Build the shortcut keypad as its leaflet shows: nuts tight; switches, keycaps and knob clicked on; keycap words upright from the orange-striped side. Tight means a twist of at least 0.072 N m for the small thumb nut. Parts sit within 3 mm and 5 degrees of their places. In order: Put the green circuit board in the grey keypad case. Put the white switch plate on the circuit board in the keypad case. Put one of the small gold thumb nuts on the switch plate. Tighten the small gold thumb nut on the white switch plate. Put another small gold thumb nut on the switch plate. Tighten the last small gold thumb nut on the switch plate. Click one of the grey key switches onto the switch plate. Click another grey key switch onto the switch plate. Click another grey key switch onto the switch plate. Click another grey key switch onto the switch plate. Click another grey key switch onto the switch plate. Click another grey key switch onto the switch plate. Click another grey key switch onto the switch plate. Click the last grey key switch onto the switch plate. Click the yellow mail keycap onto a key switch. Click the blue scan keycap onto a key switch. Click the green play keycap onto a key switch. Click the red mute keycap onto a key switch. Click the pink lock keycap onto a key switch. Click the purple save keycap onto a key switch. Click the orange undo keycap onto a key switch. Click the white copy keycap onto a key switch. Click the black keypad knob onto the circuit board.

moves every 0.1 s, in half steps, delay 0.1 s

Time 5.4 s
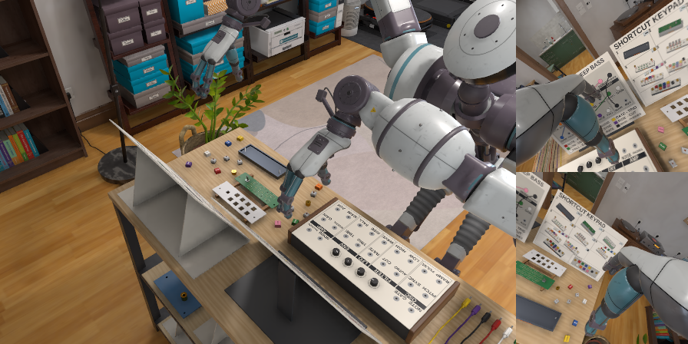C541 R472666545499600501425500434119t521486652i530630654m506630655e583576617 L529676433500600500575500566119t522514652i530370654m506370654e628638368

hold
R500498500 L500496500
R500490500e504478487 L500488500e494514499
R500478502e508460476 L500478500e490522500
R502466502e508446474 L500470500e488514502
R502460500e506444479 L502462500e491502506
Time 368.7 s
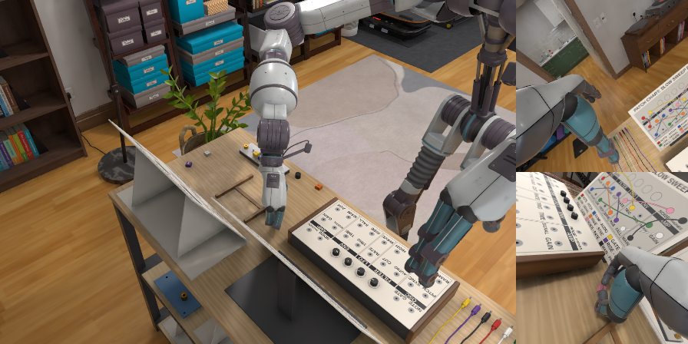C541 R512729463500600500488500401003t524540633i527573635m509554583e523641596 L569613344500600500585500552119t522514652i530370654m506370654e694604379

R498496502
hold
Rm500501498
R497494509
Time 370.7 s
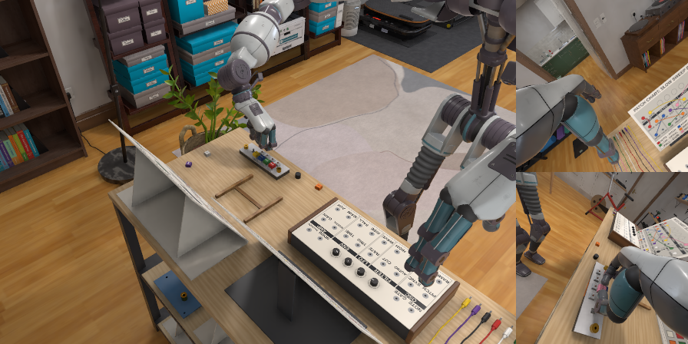C541 R503721536500600499559499419004t524540633i527573635m509555578e534629646 L569613344500600500585500552119t522514652i530370654m506370654e694604379

hold
R500502500
hold
hold
hold
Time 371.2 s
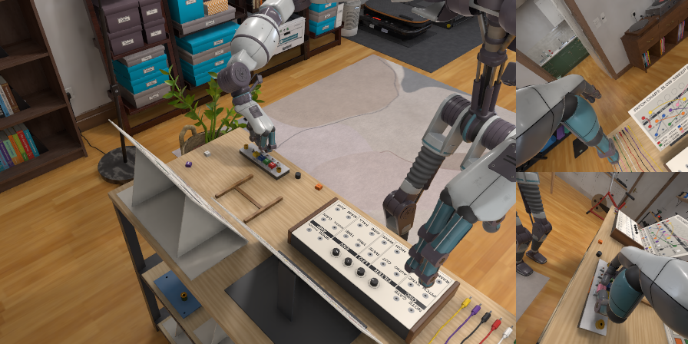C541 R503723537500600500559500419004t524540633i527573635m509555578e534630646 L569613344500600500585500552119t522514652i530370654m506370654e694604379

R500510500500498500500
R500518498500496500500
R500520500
R500514500
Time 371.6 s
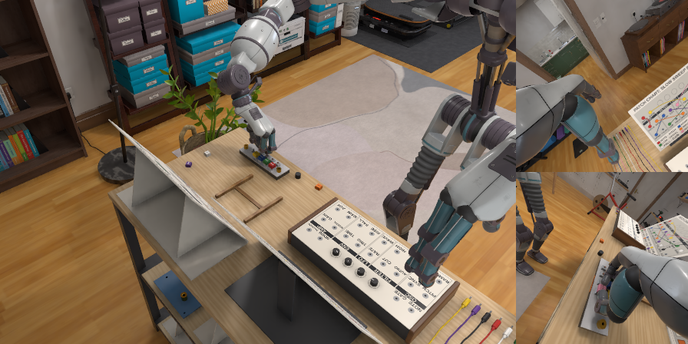C541 R503725537500600500560500420004t524540633i527573635m509555578e534631645 L569613344500600500585500552119t522514652i530370654m506370654e694604379

hold
hold
hold
hold
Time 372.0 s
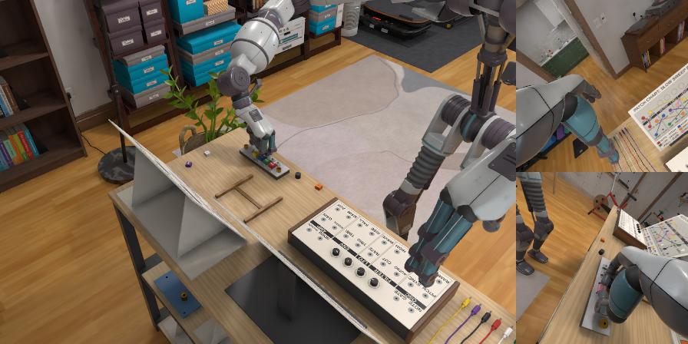C541 R503726537500600500560500420004t524540633i527573635m509555578e534632645 L569613344500600500585500552119t522514652i530370654m506370654e694604379

Rt501505498i501495497
Rt500502499i500498499
Rt500499500i500501500
hold
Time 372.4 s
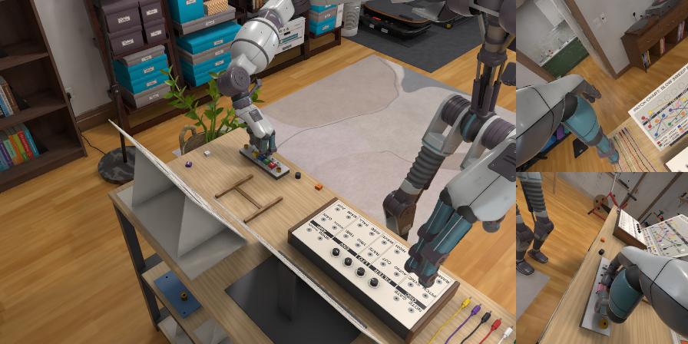C541 R503726537500600500560500420004t524540633i527573635m509555578e534632645 L569613344500600500585500552119t522514652i530370654m506370654e694604379

Rt500498500i500502500
hold
Rt500498500i499503500m500500502
Rt500499500i499503500m500499507
Rt500501500m500498509
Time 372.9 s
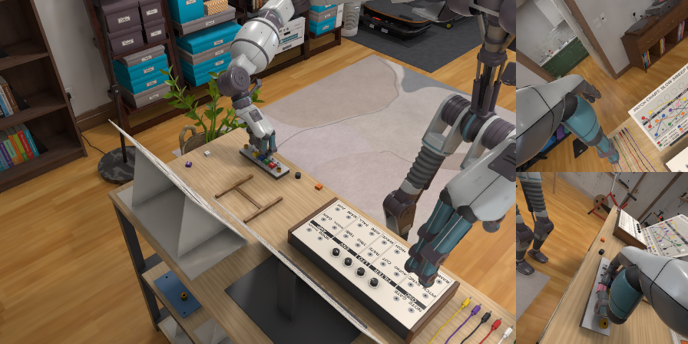C541 R503726537500600500560500420008t524538633i526576635m509555581e534632645 L569613344500600500585500552119t522514652i530370654m506370654e694604379

R496490499m500499509
R493480497m500500507
R489478496500502500500m500501505
R487486498
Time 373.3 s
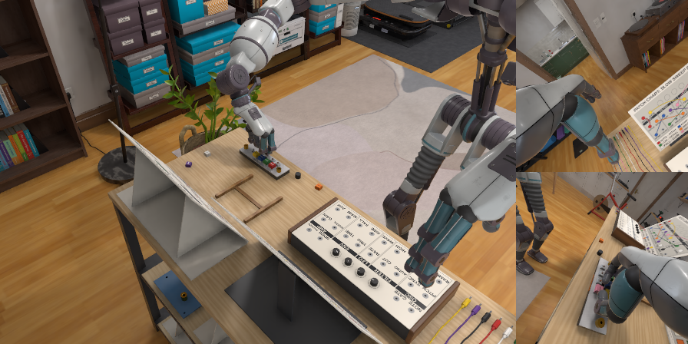C541 R501723537500600500560500420007t524539633i526578635m509554591e534631645 L569613344500600500585500552119t522514652i530370654m506370654e694604379

R490494500
R496498499m500500501
hold
hold
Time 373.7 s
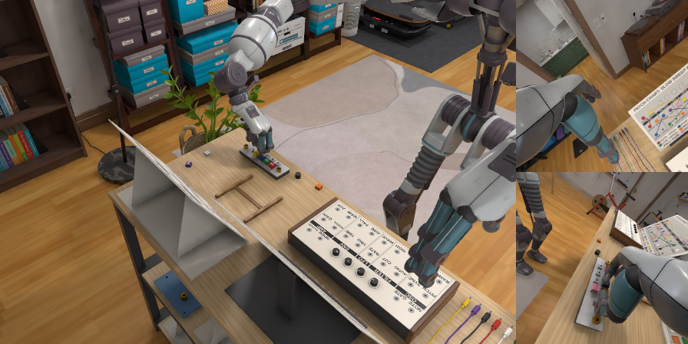C541 R500723536500600500559500419007t524539633i526578635m509554593e534631644 L569613344500600500585500552119t522514652i530370654m506370654e694604379

hold
R498500511
R498504521
R496508525500502500500
R498514521e504494511
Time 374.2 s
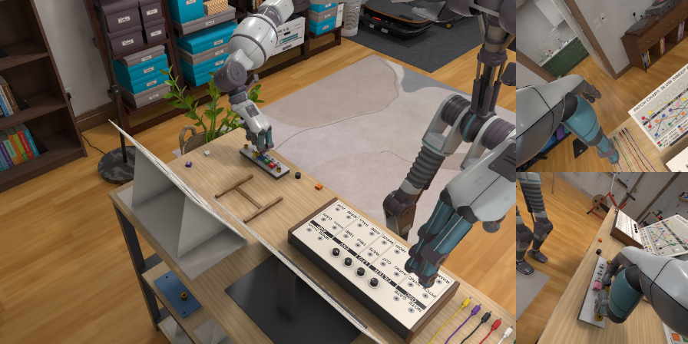C541 R500723540500600500559500419007t524539633i526578635m509554593e535631646 L569613344500600500585500552119t522514652i530370654m506370654e694604379

R498518513
R499520504
R500522500
R498524500
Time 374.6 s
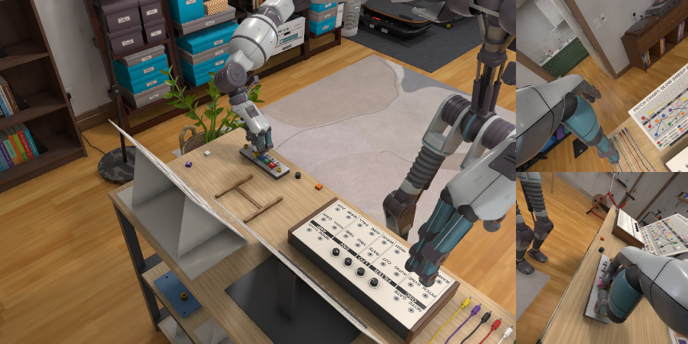C541 R500726541500600500559499419006t524539633i527576633m509554593e535631647 L569613344500600500585500552119t522514652i530370654m506370654e694604379

R498524502
R499522504502502502500i499503504
Ri499504505
R497520507i499505506
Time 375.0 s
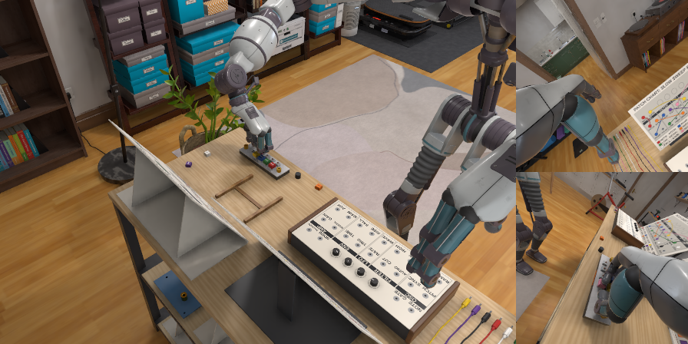C541 R500726540501600499558499418005t524539633i527575632m509554593e535631646 L569613344500600500585500552119t522514652i530370654m506370654e694604379

R497518507t500499500i498507506
R491504506i498507507
R480488504i498508507
R445470498502508502500
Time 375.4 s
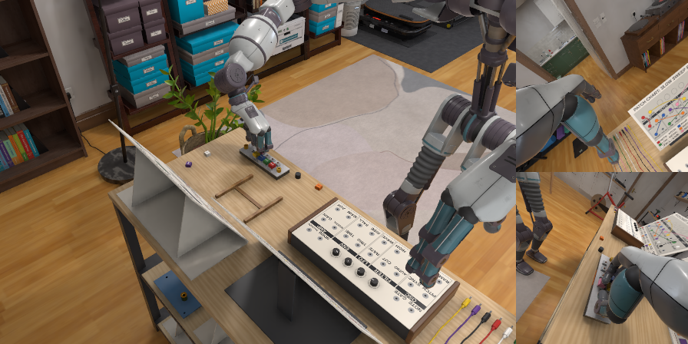C541 R499725541501600500558499418008t524538633i526579636m509554593e535631647 L569614344500600500585500552119t522514652i530370654m506370654e693604379

R409460490500518502500e484486477
R387466484500532502500i500498498e480488467
R379480481500542502500i501496496e481496461
R376498479500550502500e480506455
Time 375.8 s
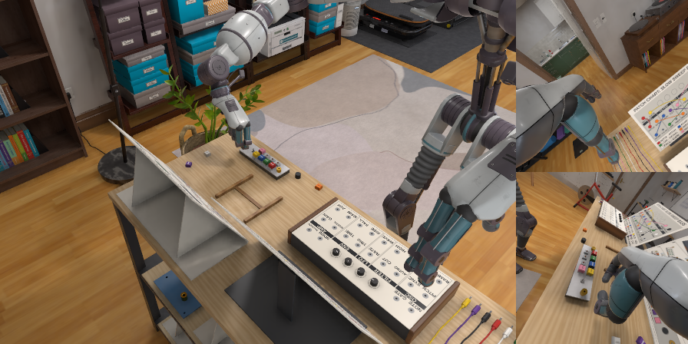C541 R481719539501600500544500410010t524538633i525582638m509554593e532629643 L569613344500600500585500552119t522514652i530370654m506370654e693604379

R374510478500554502500i501498498e481510451
R376524477500554502500e477516441
R378528475500548502500i500499500e480518432
R392530477501538504500e481522428
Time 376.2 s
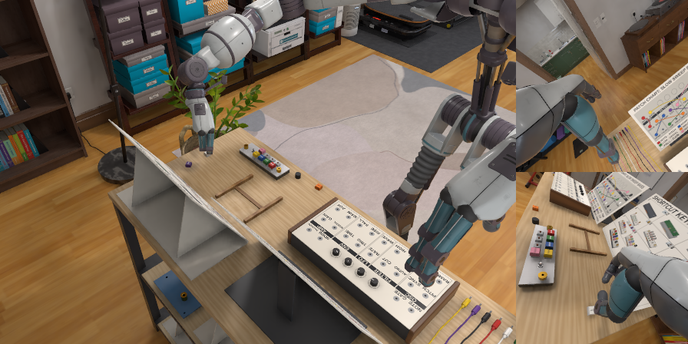C541 R452722534502600500506500400008t524538633i526579635m509554593e526632628 L569613344500600500585500552119t522514652i530370654m506370654e693604379

R411528479501526504500e485522429
R437520487501514504500e490516443
R460514491
R481506495
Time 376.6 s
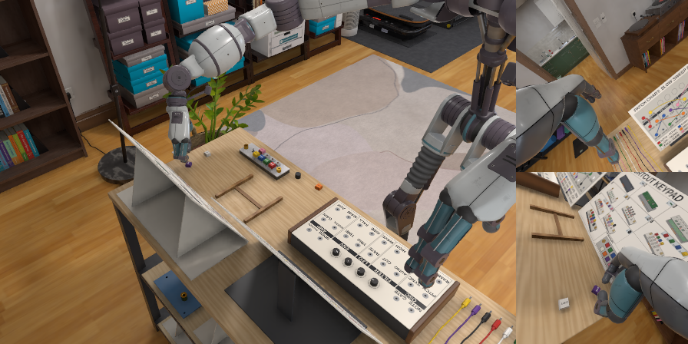C541 R438726531501600500494500400008t524538633i526579636m509554593e524636615 L569613344500600500585500552119t522514652i530370654m506370654e693604379

hold
hold
hold
R500502500
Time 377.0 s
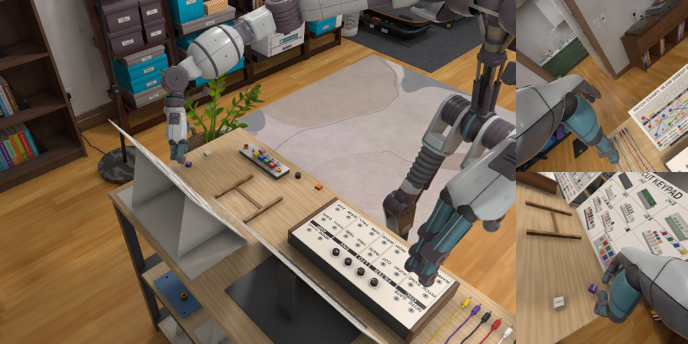C541 R437726531500600501494501400008t524538633i526579636m509554593e524636614 L569613344500600500585500552119t522514652i530370654m506370654e694604379

hold
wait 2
R508512497
R513522494
R515530491
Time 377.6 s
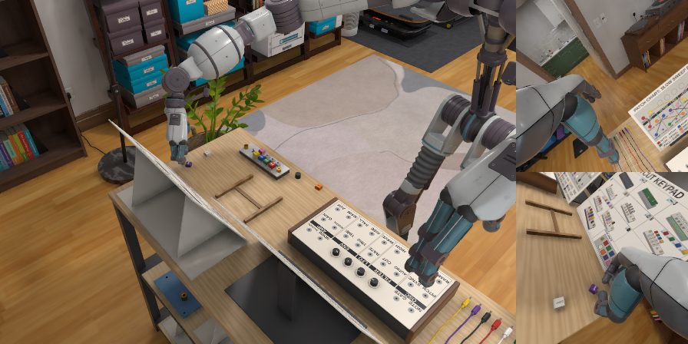C541 R439728530500600501494501400008t524538633i526579636m509554593e524638614 L569613344500600500585500552119t522514652i530370654m506370654e694604379

R511528494
R507522495
R504516497
R500508500
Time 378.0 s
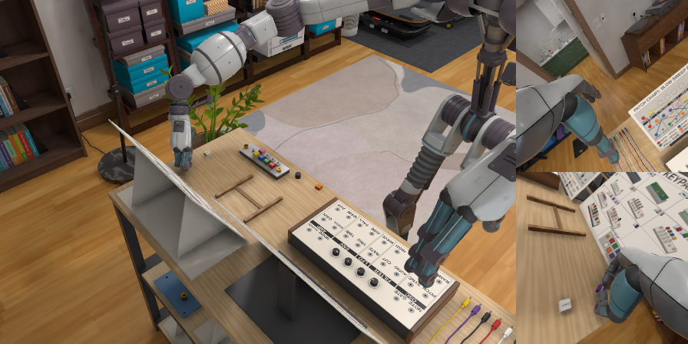C541 R440733529500600501494501400008t524538633i526579636m509554593e525640613 L569613344500600500585500552119t522514652i530370654m506370654e694604379

hold
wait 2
Rt500502501i500496500
Rt500504501i501495500
Rt500504500i501495500
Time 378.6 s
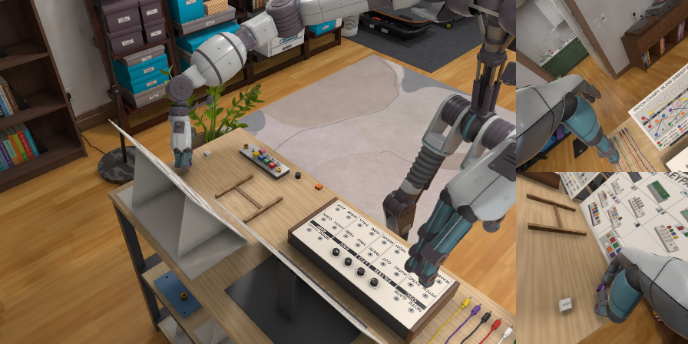C541 R440733530500600501494501400005t524540634i526576636m509554593e525640613 L569613344500600500585500552119t522514652i530370654m506370654e694604379

Rt500504500i501495500
Rt500499499i500499499
Rt500501498i500497498m500500499
R500502500t501504497i501495497m500500496
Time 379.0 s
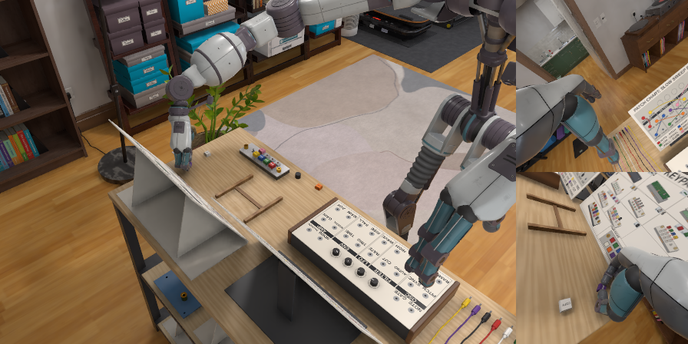C541 R440733530500600501494501400003t524540633i527574635m509554593e525640613 L569613344500600500585500552119t522514652i530370654m506370654e694604379

Rt501507497i501494497
R500496500m500500496
R502488500t501508497i501494497m500500496
R504478499m500500496
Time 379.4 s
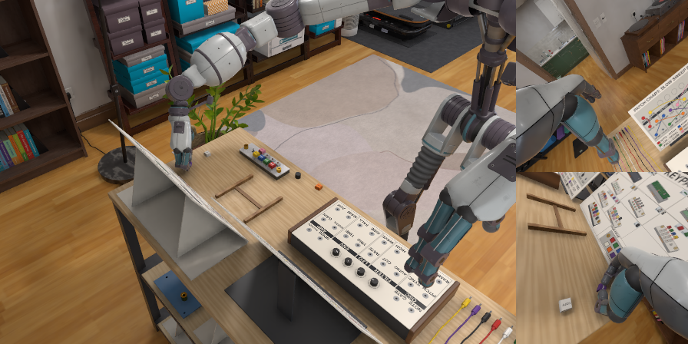C541 R440732530500600501494501400003t524540633i527573635m509554588e525640614 L569613344500600500585500552119t522514652i530370654m506370654e693604379

R508472501m500500496
R508474501i501493497m500500496e500480520
R504486501e498486513
R502496500m500500496e498494502
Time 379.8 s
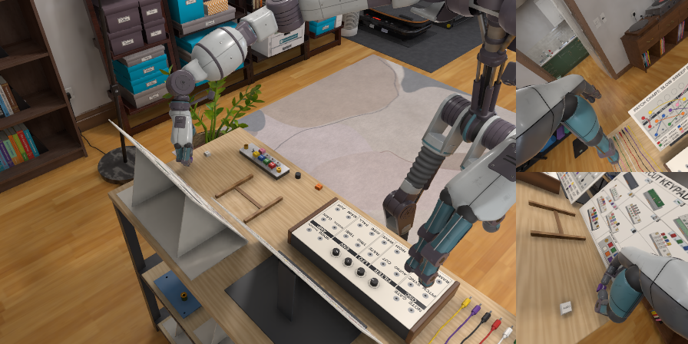C541 R441728530499600501493501400003t524541633i527573635m509554583e525637617 L569613344500600500585500552119t522514652i530370654m506370654e693604379

hold
hold
Rm500501498
hold
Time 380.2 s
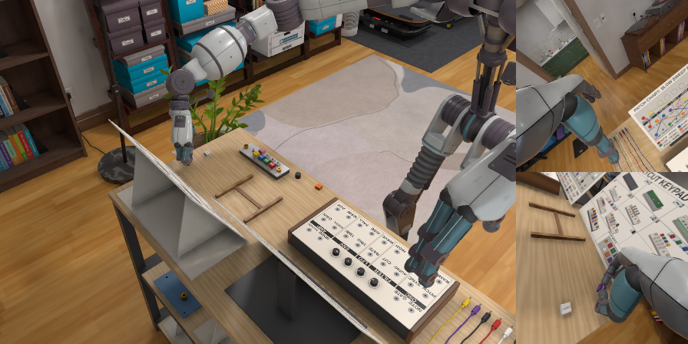C541 R442728530500600501494501400003t524541633i527573635m509555580e524636617 L569613344500600500585500552119t522514652i530370654m506370654e693604379

R500502500
hold
hold
hold
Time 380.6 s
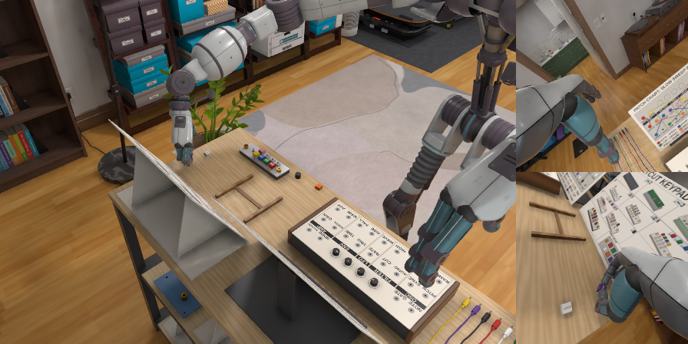C541 R442728530500600501494501400004t524541633i527573635m509555578e524637617 L569613344500600500585500552119t522514652i530370654m506370654e693604379

hold
R518486501
R541472503500496500500
R576452505498484500500
R605442508498468500500e515464574
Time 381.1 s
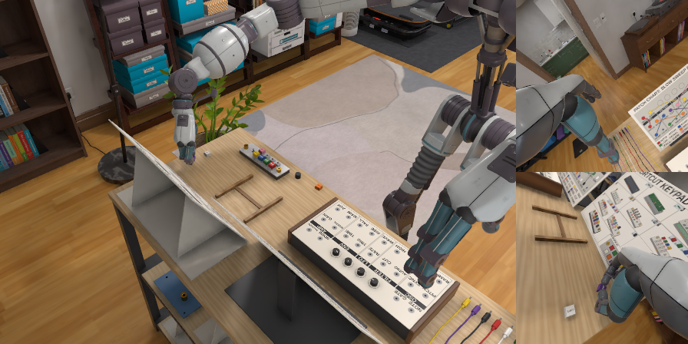C541 R445726530500600501494501400004t524541633i527573635m509555578e525635621 L568613344500600500585500552119t522514652i530370654m506370654e693604379

R625446508500454498500e516466568
R633458507500446498500e516476554
R639484506501442496500e516492542
R639494506501442496500e516498534
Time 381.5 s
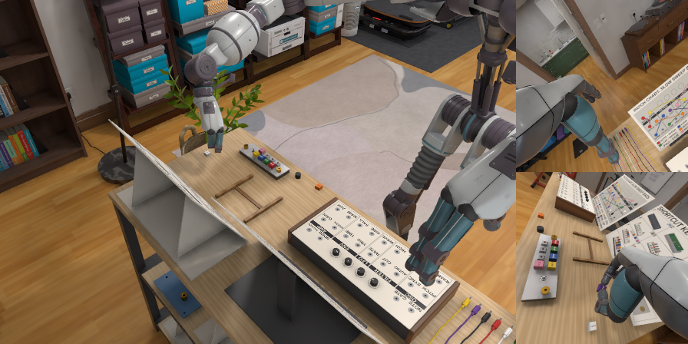C541 R473715531498600500527500404004t524541633i527573635m509555578e529628638 L569613344500600500585500552119t522514652i530370654m506370654e694604379

R640510508501448496500e513502526
R629518507499458496500e512504524
R605528506499472496500e511508516
R574534505501484496500
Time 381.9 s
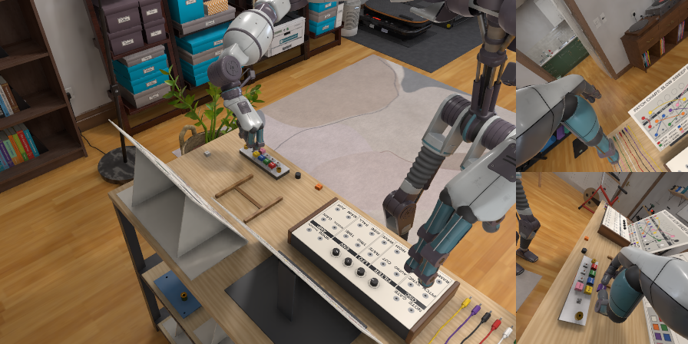C541 R497716532499600500555501417004t524541633i527573635m509555578e532628643 L569613344500600500585500552119t522514652i530370654m506370654e693604379

R541534503
R518530501
R504514499
hold
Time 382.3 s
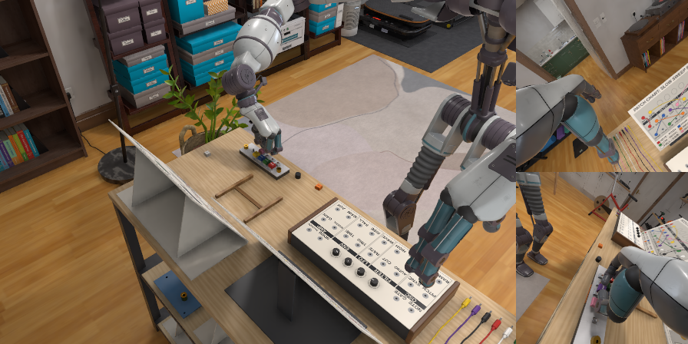C541 R507723533500600501561500421004t524541633i527573635m509555578e533631644 L569613344500600500585500552119t522514652i530370654m506370654e694604379

R500500500
hold
hold
hold
